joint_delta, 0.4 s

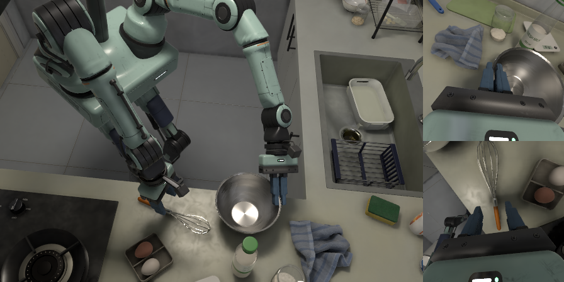R joints -17 27 -29 111 -3 24 156, 375 -238 72, 16 5 -99, 28 -96 0, 50. L joints -10 59 -3 70 82 20 63, 606 -39 85, 58 -60 -55, -69 -72 6, 9. Torso joints 277. Camera 720 -506 985, -34 45 -82, 76 65 4

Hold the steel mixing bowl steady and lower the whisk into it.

R543560527486530444484485 L501501504500506493488492
